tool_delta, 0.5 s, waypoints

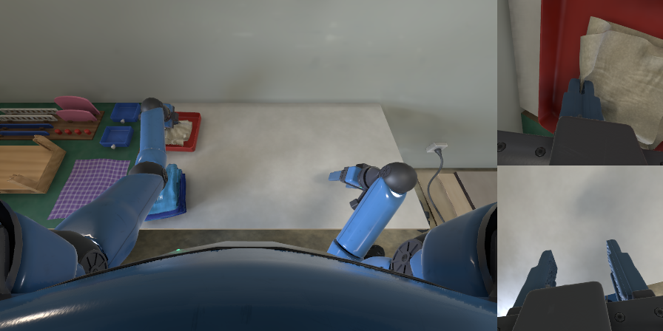R 322 654 287, -17 91 37, 92 28 -27, 60. L -351 758 640, 0 88 48, -5 48 -88, 3. Base. Camera 813, 0 88 47, 100 0 0

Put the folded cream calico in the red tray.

R500500500 L500499530504500500501 B500500500
